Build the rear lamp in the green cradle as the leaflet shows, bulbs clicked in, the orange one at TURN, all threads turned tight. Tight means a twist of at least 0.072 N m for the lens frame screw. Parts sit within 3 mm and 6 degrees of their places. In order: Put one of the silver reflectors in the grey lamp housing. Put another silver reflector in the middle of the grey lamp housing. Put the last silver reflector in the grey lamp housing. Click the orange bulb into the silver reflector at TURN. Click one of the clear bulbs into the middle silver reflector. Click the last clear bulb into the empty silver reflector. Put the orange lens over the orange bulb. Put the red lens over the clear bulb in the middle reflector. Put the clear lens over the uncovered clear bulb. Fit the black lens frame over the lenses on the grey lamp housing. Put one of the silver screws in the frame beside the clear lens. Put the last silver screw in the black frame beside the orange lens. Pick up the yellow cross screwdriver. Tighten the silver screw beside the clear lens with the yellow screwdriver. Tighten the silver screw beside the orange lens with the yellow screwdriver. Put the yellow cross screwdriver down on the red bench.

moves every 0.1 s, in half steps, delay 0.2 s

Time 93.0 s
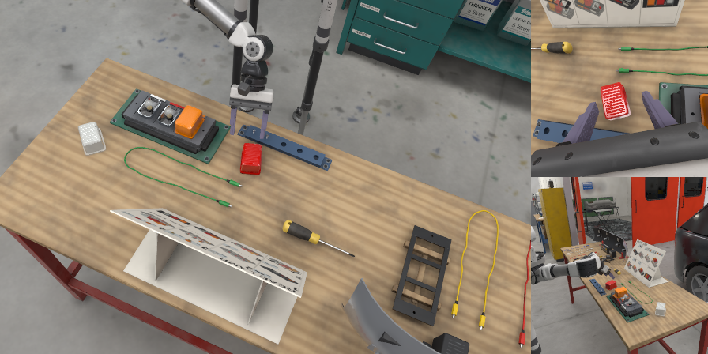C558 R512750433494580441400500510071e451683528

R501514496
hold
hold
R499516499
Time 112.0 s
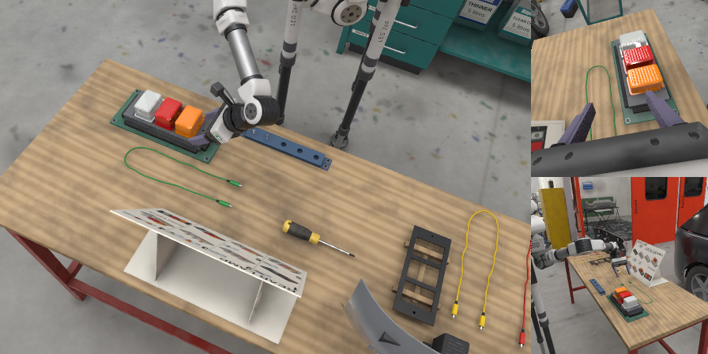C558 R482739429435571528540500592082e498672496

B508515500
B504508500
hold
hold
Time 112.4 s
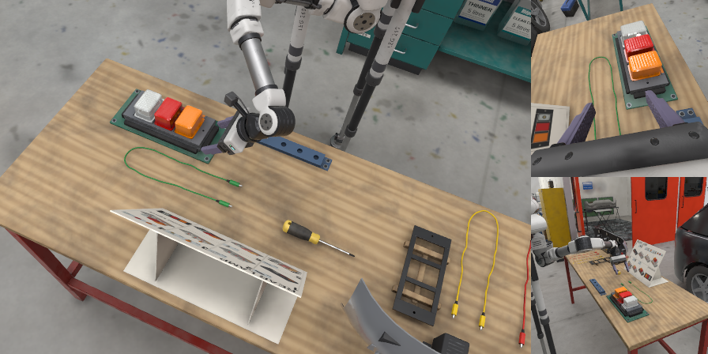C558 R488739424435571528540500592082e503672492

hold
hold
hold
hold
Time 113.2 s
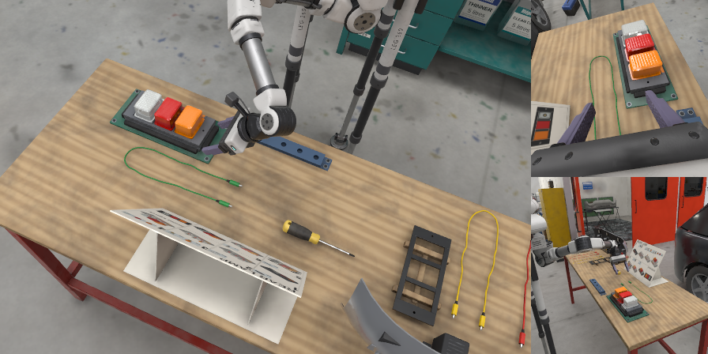C558 R488739423435571527538500593082e504672492

R529500480500470494500
R534500477500466494500
R537498474500464494500
R538498472500462494500
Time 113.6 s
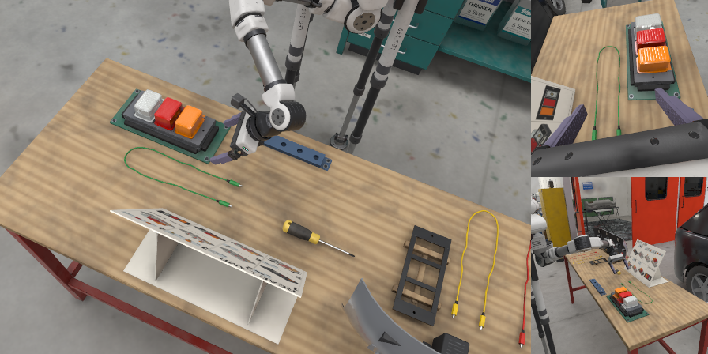C558 R494739420434573514520499598110e504670493

R538498472500462494500e494504516
R538498472500464492500e485530516
R537498474501464493500e485530516
R538500475501462493500
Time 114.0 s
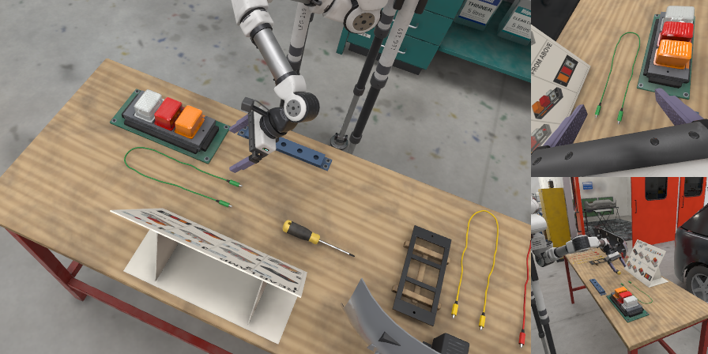C558 R503738413436577493489499599110e503672496

R540498474501462496500
R540498474501464496500
R541498475503464494500
R540498477504464493500
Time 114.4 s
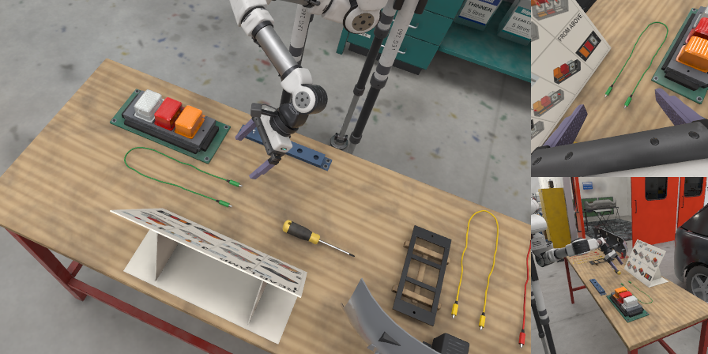C558 R511737408442579479465499594110e502674498

R540498477503462494500
R541500475503462494500
R541500475504464496500
R543498476504464496500
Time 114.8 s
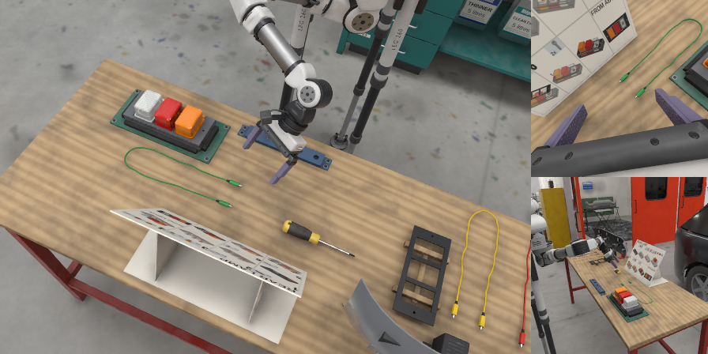C558 R520737403453582466440499580110e501675499

R541500478504462496500
R541500478504462496500
R541500478504464496500
R541502478507464495500
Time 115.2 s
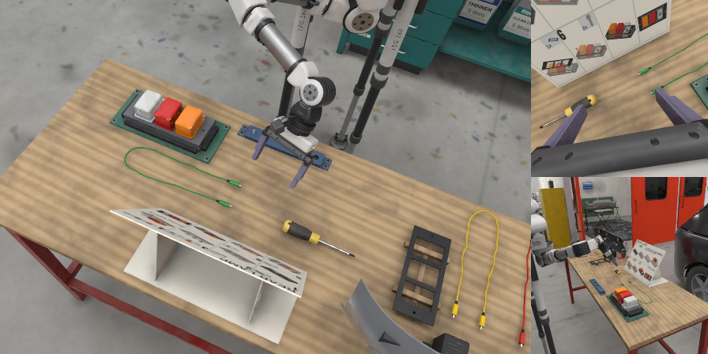C558 R529737398467584458420499560110e501676499

R541502478505462497500
R543502479505462497500
R541502481505464497500
R541504481505464497500
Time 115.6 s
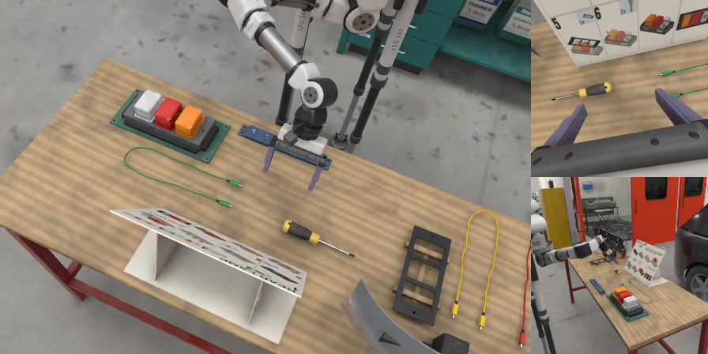C558 R538737393482587454407499536110e500679497

R543504479506462500500
R541504481506462500500
R541504481506464500500
R541504481506464500500
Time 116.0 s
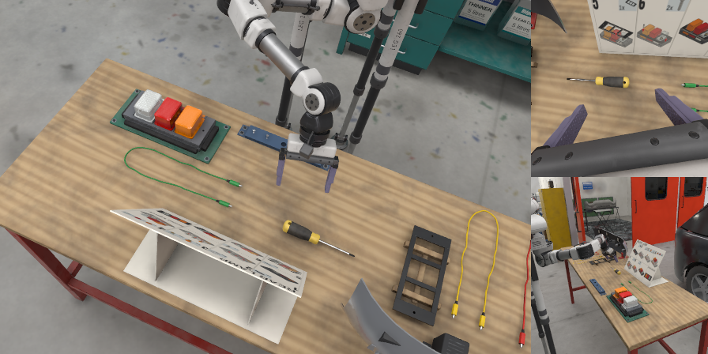C558 R547738389495589455400499508110e501681492

R540504482506462500500
R540504482507462501500
R540504482506464503500
R540504482506464503500
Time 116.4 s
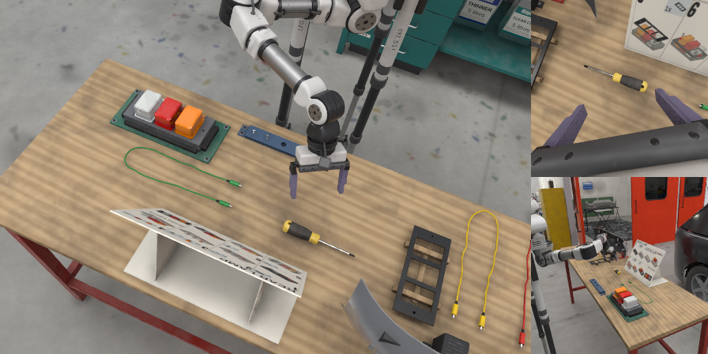C558 R557739384509591460403499477110e503685483

R539504484506464503500
R539502484506462503500
R540502482506462503500
R540504482506464503500
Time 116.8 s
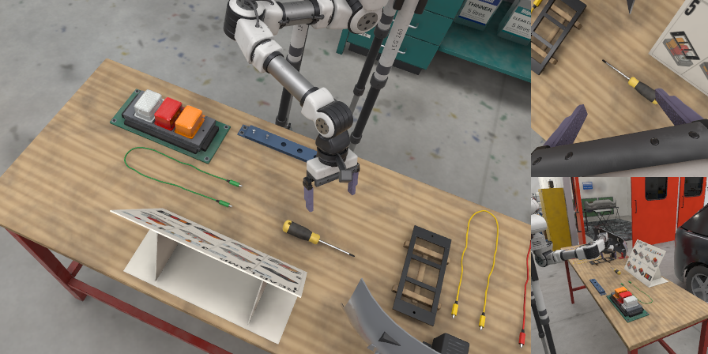C558 R565740381516593467411499454110e505687477

R539504484504464504500
R537504482504464504500
R537502482504464504500
R537504482503462505500
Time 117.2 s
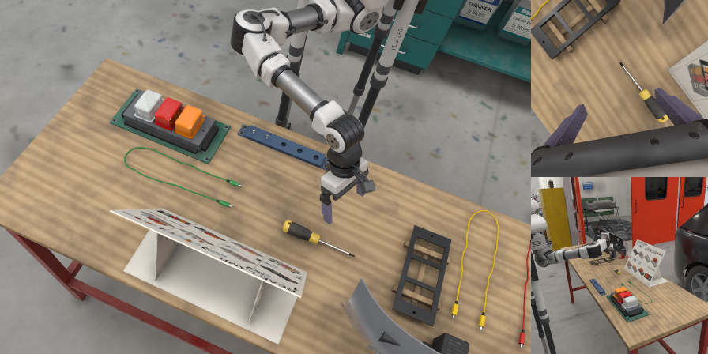C558 R573740377521595476428499431110e510689468

R537504482503462505500
R536504484503464505500
R536504484503464505500
R537504482502464504500
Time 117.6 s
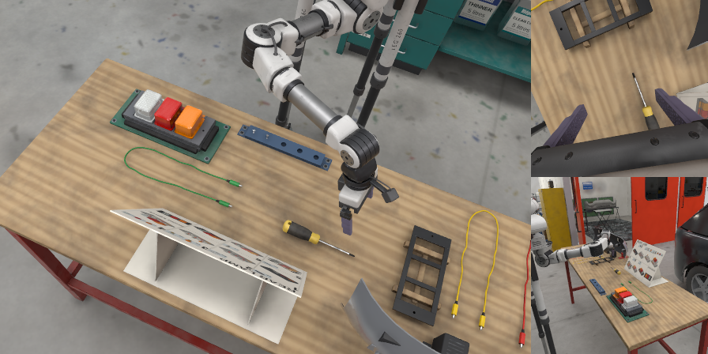C558 R582741373523596486453499412110e518691456

R537506482502464504500
R536506484502462507500
R534506483502462507500
R536506481500464506500
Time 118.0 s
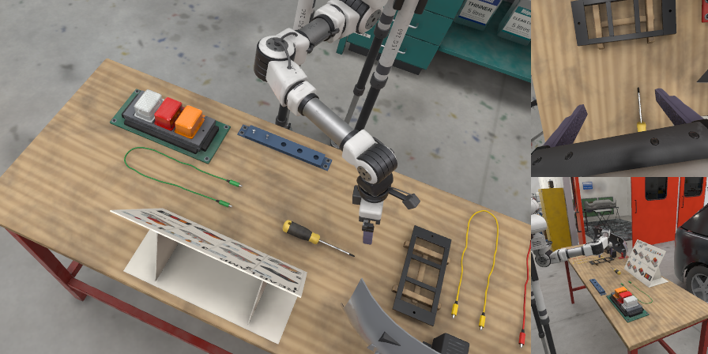C558 R590742369522597494480499402110e527692447

R536508481500464506500
R534508483499464507500
R534508483499464507500
R533508481497464506500
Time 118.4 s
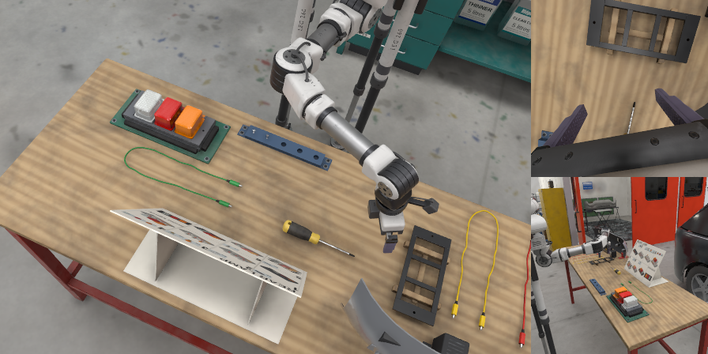C558 R597744365519598500504499400110e534692441

R534510480497464506500
R534510480497462506500
R536508481497462506500
R533508481497464506500
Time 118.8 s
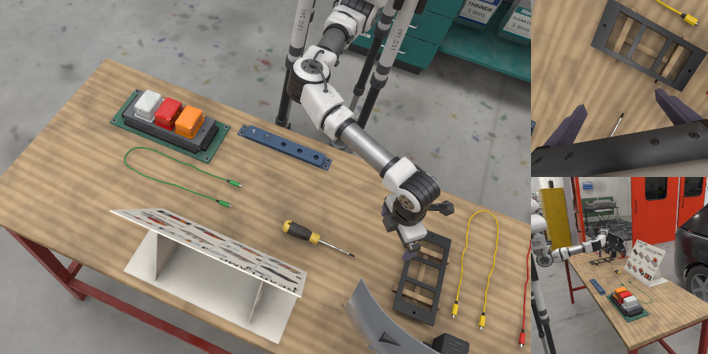C558 R605746361514599503531499405110e544693435

R534508480497464506500
R534508480496464504500
R536508481496464504500
R534508480495464506500
